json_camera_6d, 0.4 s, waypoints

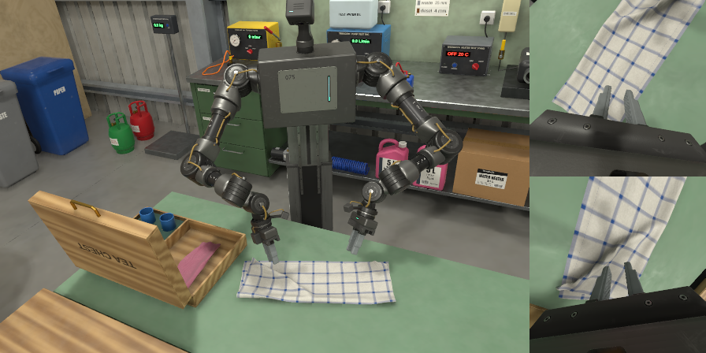R 29 281 1487, 29 93 23, 43 9 -90, 24. L 300 249 1491, -34 94 7, -25 -17 95, 24. Base. Camera 1102, -9 -85 -52
{"right": {"position": [0.029, 0.281, 1.487], "rotation": [0.854, -0.355, 0.380, 0.434, 0.085, -0.897], "gripper": 0.024}, "left": {"position": [0.300, 0.249, 1.491], "rotation": [-0.907, -0.308, -0.289, -0.248, -0.165, 0.955], "gripper": 0.024}, "base": [0.000, 0.000, 0.000]}

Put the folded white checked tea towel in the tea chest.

{"right": {"position": [0.078, 0.307, 1.451], "rotation": [0.598, -0.296, 0.745, 0.779, -0.007, -0.627], "gripper": 0.024}, "left": {"position": [0.244, 0.260, 1.498], "rotation": [-0.737, -0.186, -0.650, -0.631, -0.156, 0.760], "gripper": 0.024}, "base": [0.000, 0.000, 0.000]}
